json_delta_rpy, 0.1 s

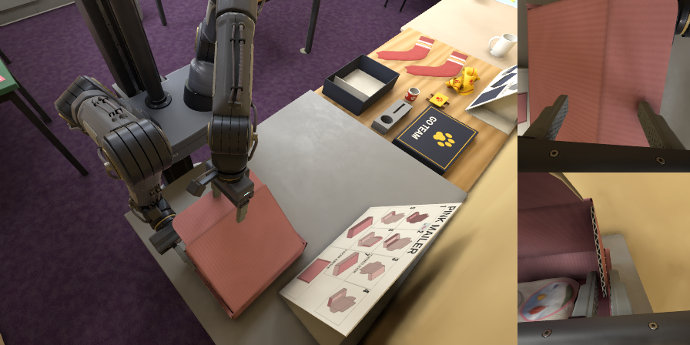R 486 -229 119, 98 -2 -21, -2 -100 -1, 12. L 469 -94 240, 3 -14 -99, -100 1 -4, 80. Base. Camera 729 -251 832, -39 39 -83, 68 73 2

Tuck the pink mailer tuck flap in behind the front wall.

{"right": {"position": {"x": -2.7, "y": -0.1, "z": 2.0}, "rotation": {"roll": 0.1, "pitch": -0.5, "yaw": 0.0}}}
